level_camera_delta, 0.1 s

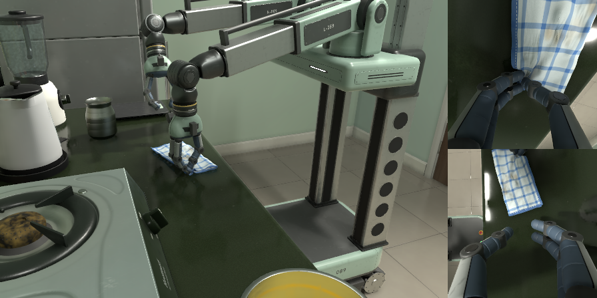R -185 344 1107, 15 90 -41, -94 0 -35, 28, tips 0 -23 145, 12 22 147, -12 22 147. L -94 444 878, 1 100 1, 80 -1 60, 0, tips 0 6 146, 12 -6 148, -12 -5 147. Camera 462, 0 41 91, 100 0 0

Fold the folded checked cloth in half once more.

R500500500500500500501t500500500i500499500m500500500 L501496501500500500501t500488495i500511496m500509496
